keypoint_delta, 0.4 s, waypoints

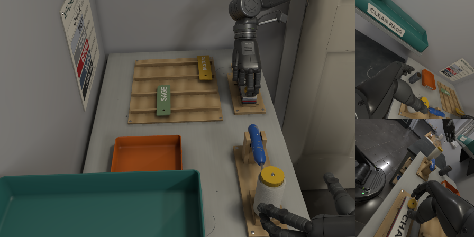R 185 666 895, 0 100 0, 2 0 -100, 34, tips 15 22 124, 24 71 125, 6 71 125, -10 40 66, -22 39 59. L 170 488 373, -30 33 89, 91 -19 38, 96, tips 15 12 123, 21 -106 124, 4 -106 125, -13 -107 122, -28 -104 102. Base. Camera 721, -2 66 75, 100 3 0

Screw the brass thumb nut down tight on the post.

R498502500469500495533500506t500500500i500501499m500500500r500500500l501500500 L500500499 B500500500
